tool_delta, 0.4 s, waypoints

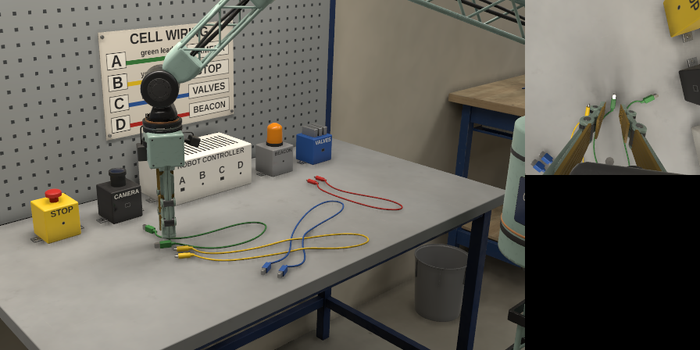R -227 650 1442, 0 100 0, -27 0 96, 36. Base. Camera 711, 0 34 94, 100 0 0

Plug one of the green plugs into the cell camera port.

R500503504508499500481 B499500500
